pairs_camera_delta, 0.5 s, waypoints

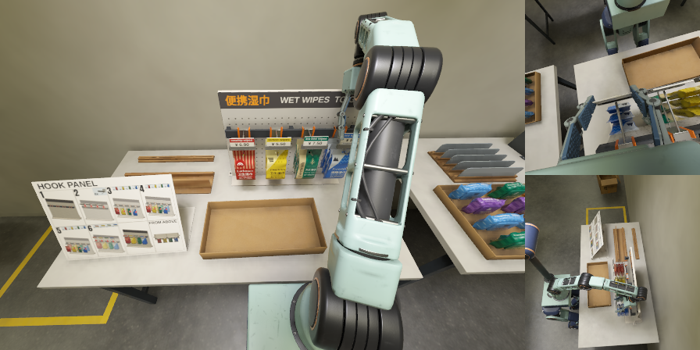R 294 -131 597, 0 96 29, -100 1 -3, 77. Base. Camera 714, 0 -66 -75

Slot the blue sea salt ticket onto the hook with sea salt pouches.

position x=+0 y=+9 z=+10 grip=-2 | base forward=+0 left=+0 turn_left=+0.0
